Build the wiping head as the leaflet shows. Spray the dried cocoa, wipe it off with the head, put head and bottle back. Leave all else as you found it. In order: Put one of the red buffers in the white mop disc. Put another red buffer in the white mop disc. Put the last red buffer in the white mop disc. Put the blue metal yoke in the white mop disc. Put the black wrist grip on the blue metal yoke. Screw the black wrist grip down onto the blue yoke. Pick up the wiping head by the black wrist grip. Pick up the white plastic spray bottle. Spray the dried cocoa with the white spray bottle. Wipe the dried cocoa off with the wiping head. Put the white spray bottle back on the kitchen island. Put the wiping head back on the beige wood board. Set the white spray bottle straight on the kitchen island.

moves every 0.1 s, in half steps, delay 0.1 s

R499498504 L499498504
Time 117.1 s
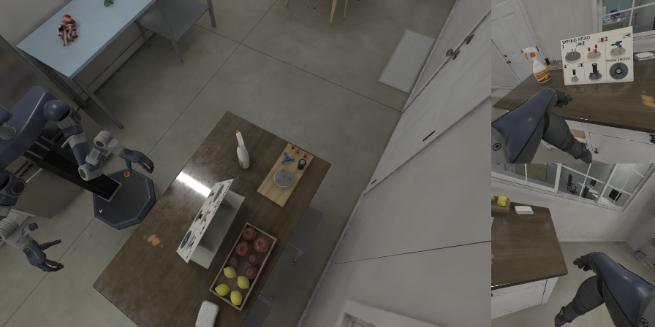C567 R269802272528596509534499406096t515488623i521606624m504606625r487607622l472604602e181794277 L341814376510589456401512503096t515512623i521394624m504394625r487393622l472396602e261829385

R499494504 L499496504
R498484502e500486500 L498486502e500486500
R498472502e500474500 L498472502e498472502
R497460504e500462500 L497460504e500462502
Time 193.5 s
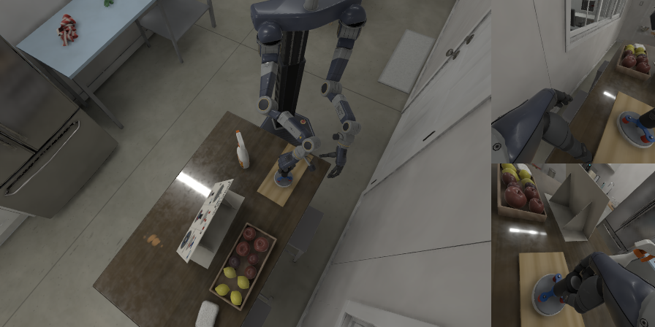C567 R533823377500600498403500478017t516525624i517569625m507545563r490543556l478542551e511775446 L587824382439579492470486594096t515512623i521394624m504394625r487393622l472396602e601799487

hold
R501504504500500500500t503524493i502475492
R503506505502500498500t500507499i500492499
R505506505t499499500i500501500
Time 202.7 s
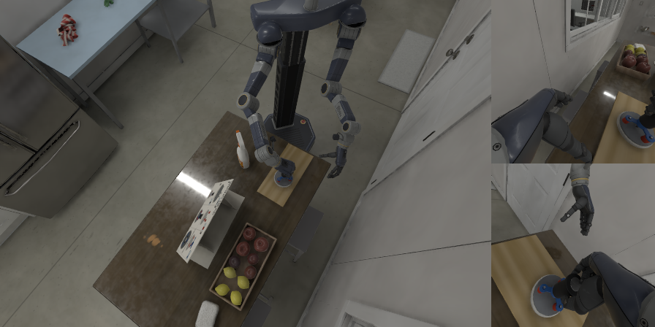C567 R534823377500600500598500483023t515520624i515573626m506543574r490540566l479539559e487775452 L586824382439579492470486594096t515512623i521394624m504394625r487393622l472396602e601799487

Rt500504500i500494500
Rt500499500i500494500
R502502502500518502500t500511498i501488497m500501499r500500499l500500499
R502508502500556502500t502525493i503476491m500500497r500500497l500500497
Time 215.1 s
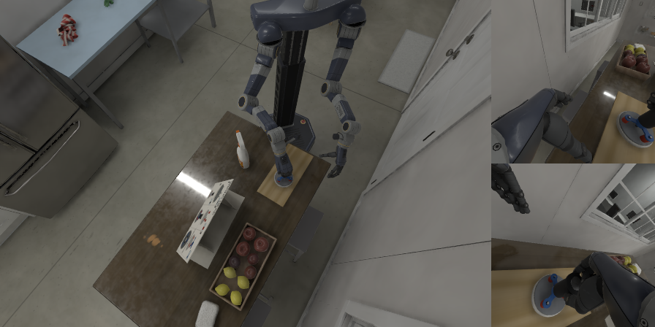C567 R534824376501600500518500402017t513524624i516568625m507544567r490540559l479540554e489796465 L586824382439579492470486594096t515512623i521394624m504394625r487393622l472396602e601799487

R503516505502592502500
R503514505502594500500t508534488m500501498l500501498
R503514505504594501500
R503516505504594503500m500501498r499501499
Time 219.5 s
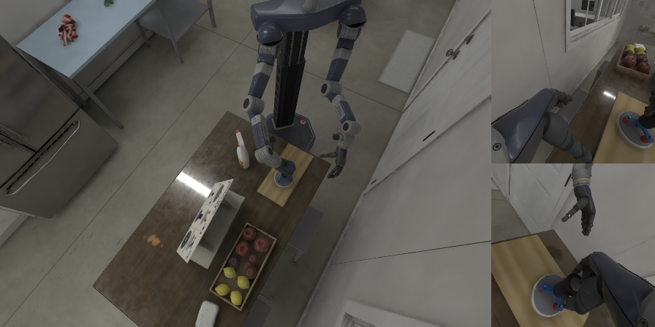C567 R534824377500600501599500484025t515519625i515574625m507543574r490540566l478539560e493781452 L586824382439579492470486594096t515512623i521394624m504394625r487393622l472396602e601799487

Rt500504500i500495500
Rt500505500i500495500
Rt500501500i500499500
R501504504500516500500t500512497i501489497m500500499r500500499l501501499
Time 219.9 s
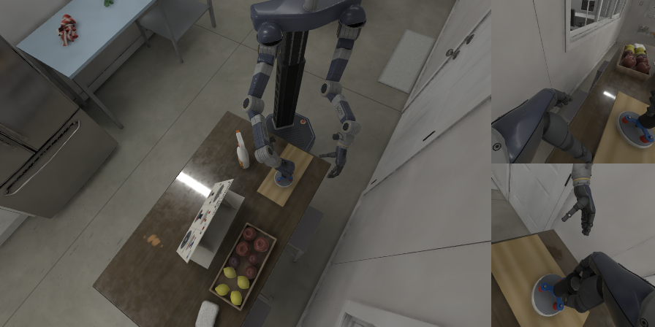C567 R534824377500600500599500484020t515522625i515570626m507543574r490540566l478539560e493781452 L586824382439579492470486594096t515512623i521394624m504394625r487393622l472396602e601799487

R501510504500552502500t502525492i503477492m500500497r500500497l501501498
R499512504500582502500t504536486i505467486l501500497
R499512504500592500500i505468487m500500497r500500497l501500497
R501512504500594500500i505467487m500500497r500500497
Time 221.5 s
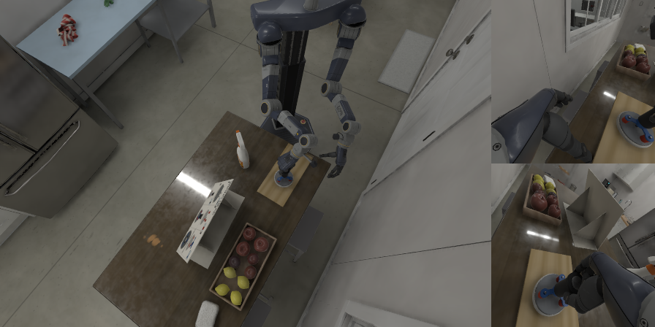C567 R534825376500600499405499469017t514525624i515569625m507545563r490542557l478542551e520787452 L586824382439579492470486594096t515512623i521394624m504394625r487393622l472396602e601799487

hold
R501514508502504498500
hold
R501514506502500500500
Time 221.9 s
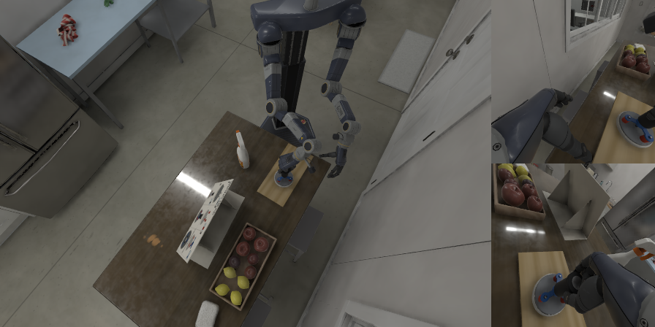C567 R534825376500600499402500478017t515525624i515569625m507545563r490542556l478542551e523785451 L586824382439579492470486594096t515512623i521394624m504394625r487393622l472396602e601799487

R502500502500500500500t505527491i504473490r500501500
R501504504t502511498i501489498
R501510506502500500500t500499500i500501500r500499500
R501508506t500498500i500502500r500499500
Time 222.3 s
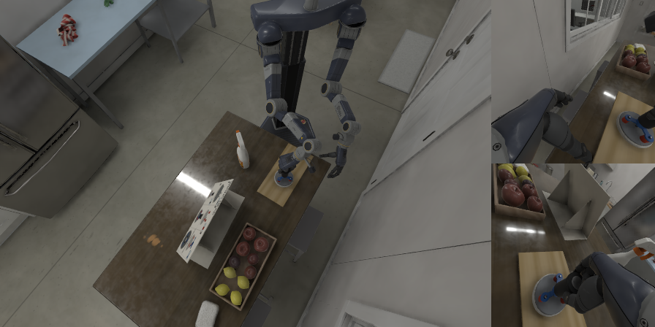C567 R534825376500600499402499478019t515524624i515570625m507545563r490542556l478542551e523785451 L586824382439579492470486594096t515512623i521394624m504394625r487393622l472396602e601799487

R501504506t500497500i500503500
R501498504t500496500i500503500
R501492504t500490500i500509500m500499505r500499504l500499501
R501492504502492500500t500492500m500499506l501497503
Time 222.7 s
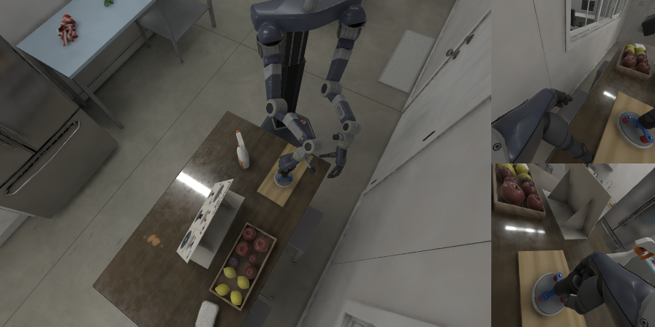C567 R534825377500600500402500478026t515519624i515575625m507544564r490541557l478542551e523785451 L586824382439579492470486594096t515512623i521394624m504394625r487393622l472396602e601799487

R499492504502478500500t500495500i500504500m499500507r500499507l501498506
R499494504500448498500m499500506l501499504
R499496504500418498500m500500505r500500504l500500502
R499496504500404500500r500500502l500500502
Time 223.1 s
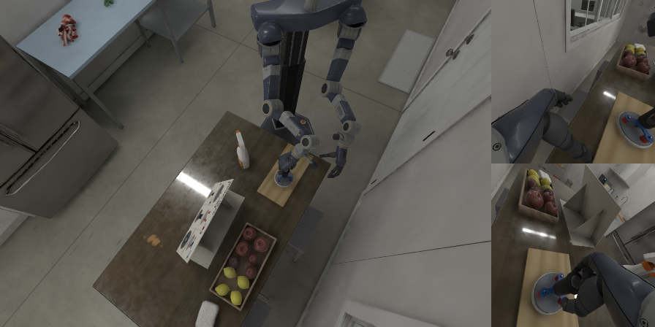C567 R534824377500600501418501443033t515514624i515579625m506544572r490540564l479540556e514793456 L587824382439579492470486594096t515512623i521394624m504394625r487393622l472396602e601799487

R499496504500400500500m500500502r500500502e428538541
R499498504500400498500
R501498504500402498500r500500501l500500502
R502498502500402498500
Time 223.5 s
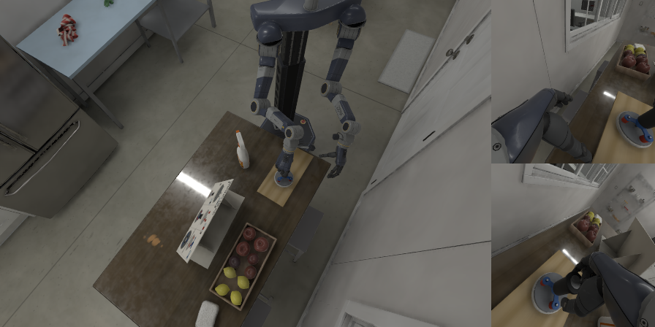C567 R534824377499600501481501402033t515514624i515579625m506544574r490540566l478540558e500800465 L586824382439579492470486594096t515512623i521394624m504394625r487393622l472396602e601799487

R500500502500400498500
R500498502500400498500
R500498502500400498500e468468482
R500498502500400498500
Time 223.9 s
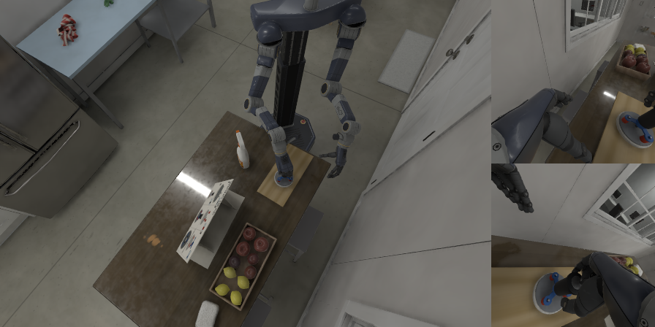C567 R534824377499600501554502416033t515514624i515579625m506544574r490540566l478540559e491798465 L586824382439579492470486594096t515512623i521394624m504394625r487393622l472396602e601799487

R500498500501402496500
R502496500501406496500
R504496503500412498500
R503496505500436498500
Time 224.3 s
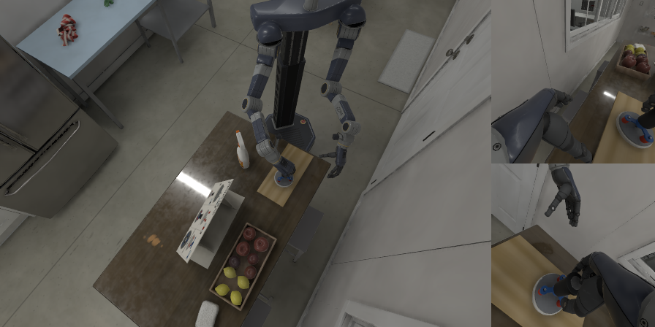C567 R534824377499600501596501472033t515514624i515579625m506544574r490540566l478540559e493785454 L586824382439579492470486594096t515512623i521394624m504394625r487393622l472396602e601799487

R503496505500472498500
hold
hold
hold
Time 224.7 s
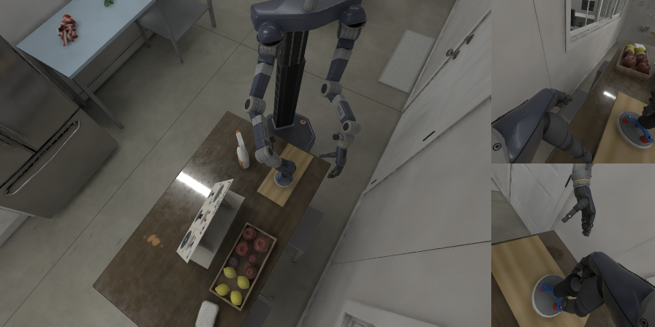C567 R534824377500600501599500485033t515514624i515579625m506544574r490540566l478540559e495782452 L586824382439579492470486594096t515512623i521394624m504394625r487393622l472396602e601799487

hold
Rt500505500i500495500
R502498500498500502500
Rt500505500i500495500
Rt500504500i500495500
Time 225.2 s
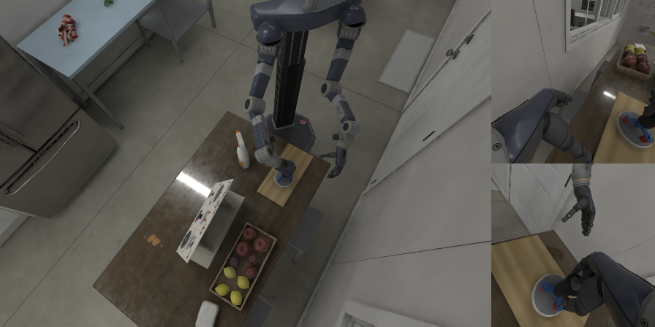C567 R534824377500600500599501485027t515517624i515575625m506544574r490540566l478540559e495782452 L586824382439579492470486594096t515512623i521394624m504394625r487393622l472396602e601799487

R499498504t500504500i500495500
Ri500495500
Rt500503500i500495500
Rt500503500i499500500
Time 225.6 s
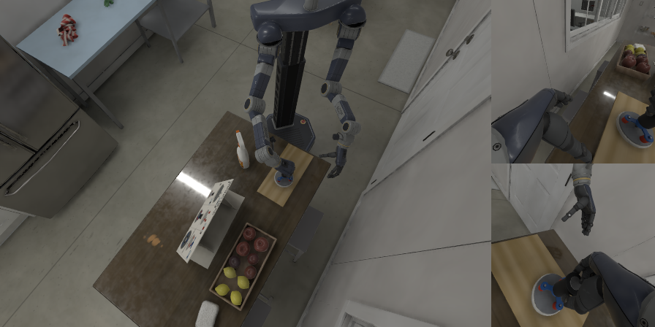C567 R534824377500600500599501485021t515522624i515571626m506543574r490540566l478540559e495782452 L586824382439579492470486594096t515512623i521394624m504394625r487393622l472396602e601799487

R501502504498510500500t500501500
R501508504498544502500t501512497i502486496m500500499r500500499l501500499
R501512504500578502500t502525493i504473491m500500497r500500497l501500498
R501510504500592500500t504534488i506466486l501500497
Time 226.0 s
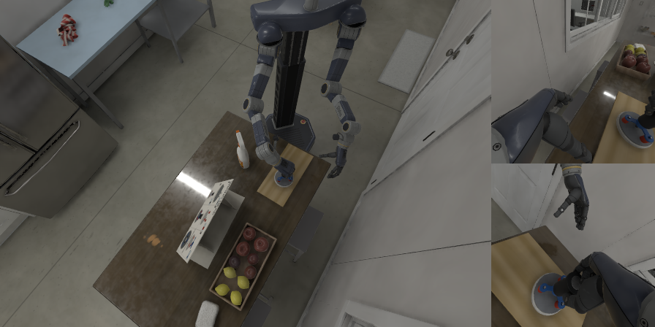C567 R534825376499600500589501454017t514524624i515569625m506544573r490540565l479540558e492790459 L586824382439579492470486594096t515512623i521394624m504394625r487393622l472396602e601799487

R501512504500594500500i505467487m500500497r500500497
R501514504500594500500m500500497r500500497l501500498
R501516504500592500500m500500497l501500498
R502518502500592500500m500500497r500500497l500500498
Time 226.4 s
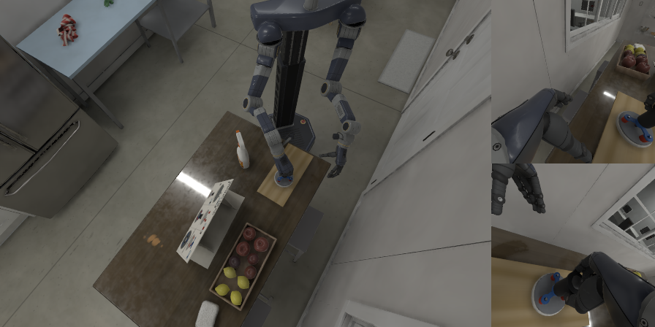C567 R534825377500600499537499407016t513525624i516569625m506544569r490540561l479540555e493800467 L586824382439579492470486594096t515512623i521394624m504394625r487393622l472396602e601799487

R502518502502594500500
R501520504502594500500t506532488m500500497r500501497l500500498
R502520502502594502500
R502520502504594501500t507532488m500500497r500501498l500501498
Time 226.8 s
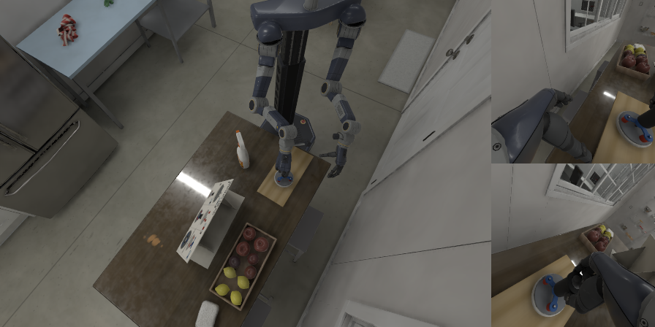C567 R534825376500600499468499405016t513525623i516568625m506544566r490541558l479540553e503801465 L586824383439579492470486594096t515512623i521394624m504394625r487393622l472396602e601799487

R502520502502594500500t505532488m500501498r500501498
R501520504502594502500
R501520504504594503500
R499518504504594501500i504467486m500501499r499501499l500501499
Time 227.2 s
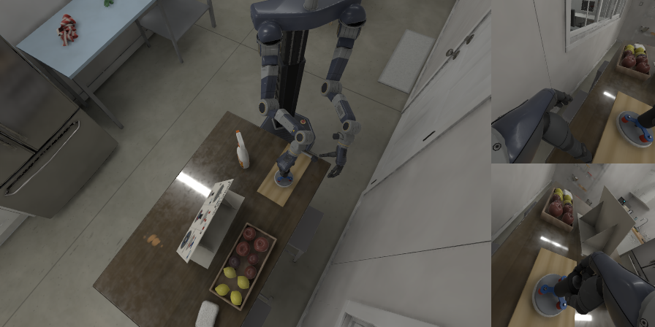C567 R534825376500600498414499450016t510525623i516568625m506545564r490541557l478541552e518793456 L587824383439579492470486594096t515512623i521394624m504394625r487393622l472396602e601799487

R501518506504566501500
R501518506502528500500t510531489r500502499
hold
hold
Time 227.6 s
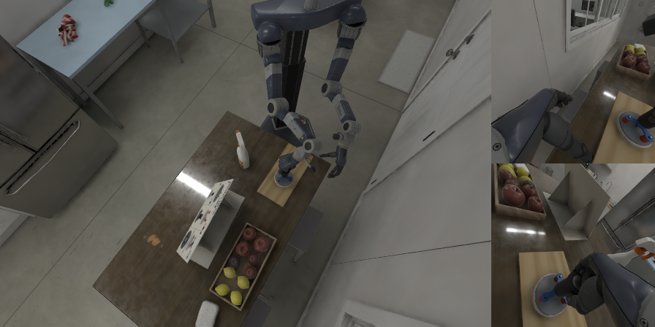C567 R534825376499600498403499478016t509525623i518568625m506545563r490543556l478542551e525787452 L587824382439579492470486594096t515512623i521394624m504394625r487393622l472396602e601799487

R499506504502500500500t510528491i503470489
R501510504504500501500t504513497i500486496
R501512506t498500500i502500500
R501508508t497499499i503501500
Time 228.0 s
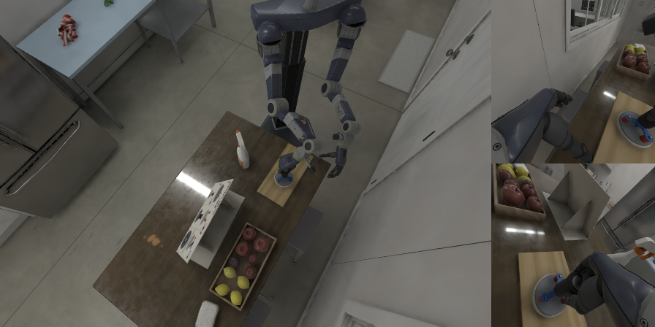C567 R534825376499600499402499478018t511524623i515570625m506545563r490543555l478542551e525787452 L587824382439579492470486594096t515512623i521394624m504394625r487393622l472396602e601799487

R501504506t498497500i503502500
R501496506502498498500t499497500i501503500
R501492506504490499500t501490501i500509501m500500502r500498502l500499501
R501492506504476499500t503492501i498509500m500499506r500499503l501498505
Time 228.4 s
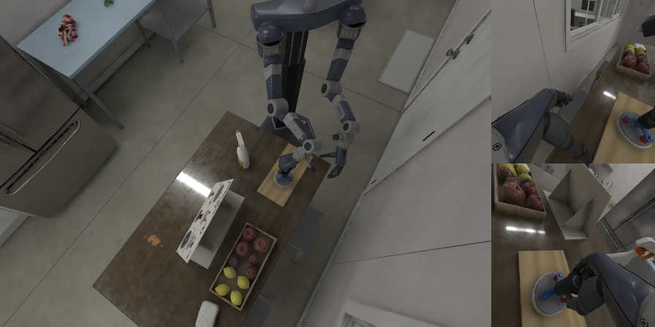C567 R534825377500600501403500475026t510519623i518575625m506545563r490543556l478541551e524787452 L586824382439579492470486594096t515512623i521394624m504394625r487393622l472396602e601799487

R499492504502444498500t504494501i498505500r500498507l500499504
R499494504500416498500t504498501m500500506r500499504l500499503
R499494504500404498500m500500505l500500502
R499494504500400498500i499500500m500499505r500499503e434540541
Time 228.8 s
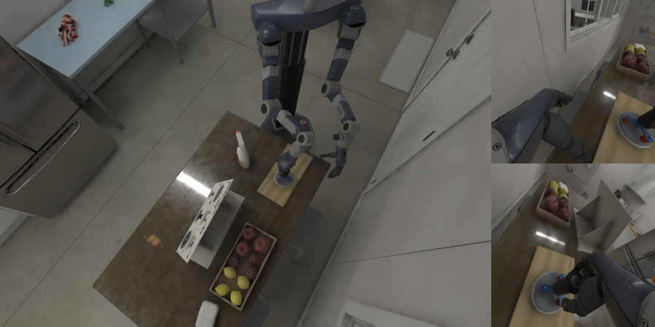C567 R534824377500600502432502427034t514513625i516580625m506545571r490541561l478540555e513798460 L586824382439579492470486594096t515512623i521394624m504394625r487393622l472396602e601799487

R499496504500400498500l501500502
R502498502500402498500r500499503
R502500502499402496500r500500502l500500502
R502500502499400496500l500500502
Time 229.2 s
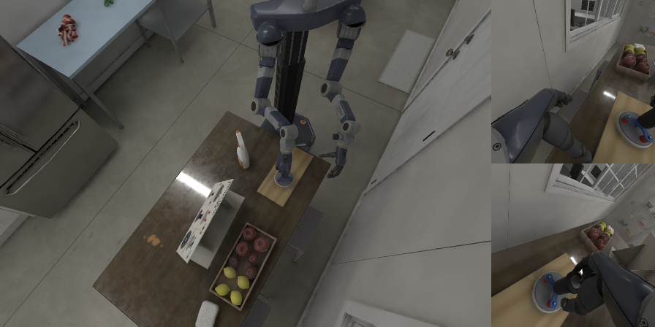C567 R534824377500600503502503400033t515513625i515580625m506543574r491540565l479540558e501803467 L586824382439579492470486594096t515512623i521394624m504394625r487393622l472396602e601799487

R500498502498400498500
R500498502500402498500
R500498502501402496500l500499501
R500496500501402496500
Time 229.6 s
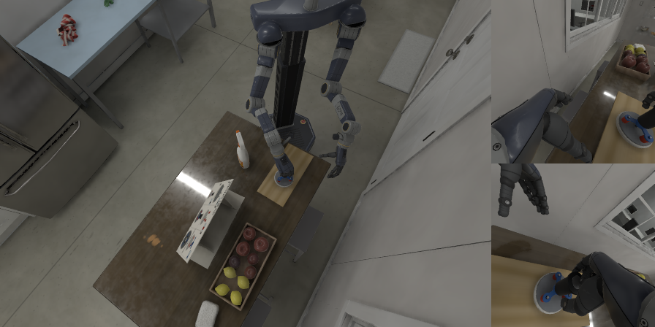C567 R534824377499600502570502429033t515513625i515580625m506543574r490540566l478539559e495797463 L586824382439579492470486594096t515512623i521394624m504394625r487393622l472396602e601799487

R500496500501404496500
R502496502501410496500
R503496505498440498500
R503496505498476498500
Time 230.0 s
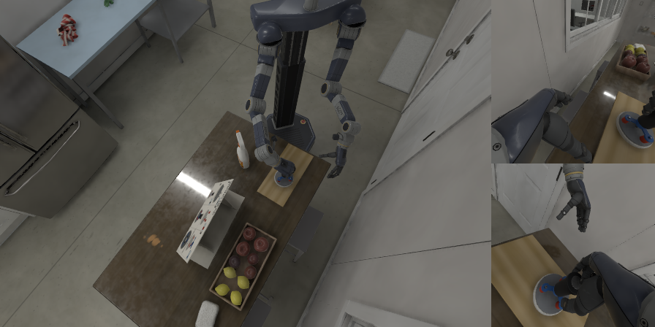C567 R534824377500600502599500483033t515513625i515580625m506543574r490540566l478539560e497783452 L586824382439579492470486594096t515512623i521394624m504394625r487393622l472396602e601799487

R501498506500496500500
R501498506
R501498504
Rt500503500i500498500
